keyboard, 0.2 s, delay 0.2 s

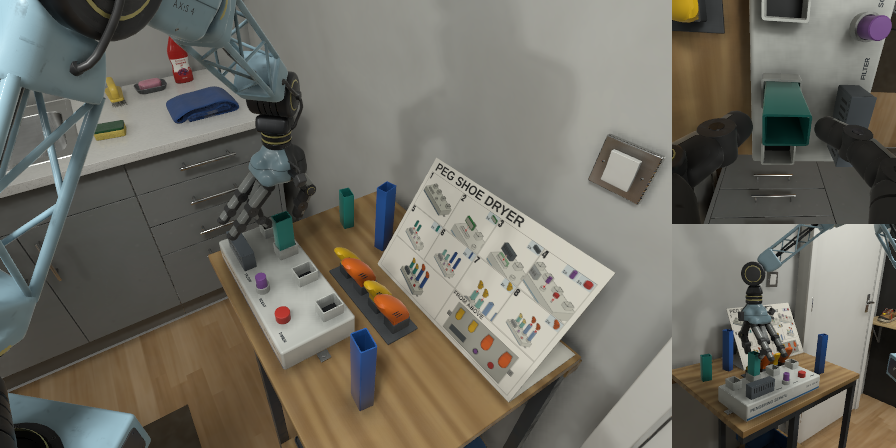R -137 574 726, -5 100 -3, -86 -6 -51, 51, tips 0 -38 176, 30 125 157, 0 36 178, -30 125 157. Base. Camera 753, -2 64 77, 100 3 0

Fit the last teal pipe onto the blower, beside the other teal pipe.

> d26 r11 w31 e2
